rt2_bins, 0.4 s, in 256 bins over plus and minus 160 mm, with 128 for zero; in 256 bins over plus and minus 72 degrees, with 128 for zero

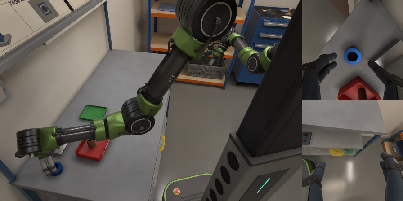R 652 -160 124, 42 44 -79, 89 -38 26, 126, tips 0 -75 146, 12 74 147, -12 74 147. L 125 766 68, 0 0 -100, 97 23 0, 73, tips 0 46 145, 12 -45 146, -12 -45 146. Base. Camera -391 482 796, 73 -19 -66, -24 -97 2

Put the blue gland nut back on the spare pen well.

0 128 128 128 128 128 128 0 128 128 128 128 128 128 128 128 128 128 128 118 128 128 128 125 128 124 128 128 132 128 128 133 128 128 128 128
